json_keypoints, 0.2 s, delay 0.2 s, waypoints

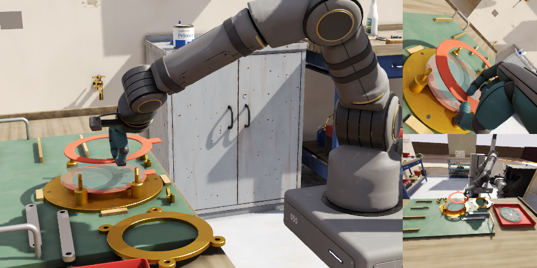R 492 -170 113, 8 -16 -98, 3 -99 17, 7, tips 15 25 90, 16 52 93, 5 38 53. Base. Camera 645 873 476, -28 -92 -29, -95 30 -1
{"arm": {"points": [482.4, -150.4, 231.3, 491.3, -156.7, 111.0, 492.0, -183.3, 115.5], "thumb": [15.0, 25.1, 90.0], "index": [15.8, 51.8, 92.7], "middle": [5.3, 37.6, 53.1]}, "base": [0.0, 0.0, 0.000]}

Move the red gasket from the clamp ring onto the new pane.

{"arm": {"points": [494.2, -183.9, 191.4, 504.6, -195.7, 72.0, 503.9, -215.3, 75.5], "thumb": [15.5, 31.5, 86.7], "index": [17.0, 42.4, 87.2], "middle": [5.3, 36.6, 54.3]}, "base": [0.1, 0.1, 0.000]}
